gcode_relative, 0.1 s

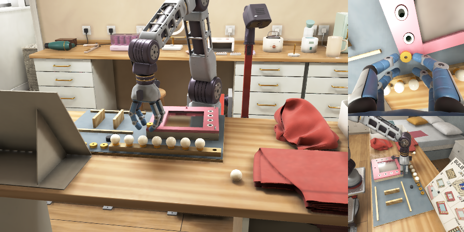R 768 -168 868, -1 -1 -100, 24 97 -1, 28, tips 19 -22 147, 18 22 147, -18 22 146, -18 -22 147. Base. Camera 1786 86 1314, -92 -15 -37, -15 99 -2

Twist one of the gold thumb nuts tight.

G91 G1 X-1.0 Y4.6 Z0.2 A0.3 B0.3 C12.6 S28.1
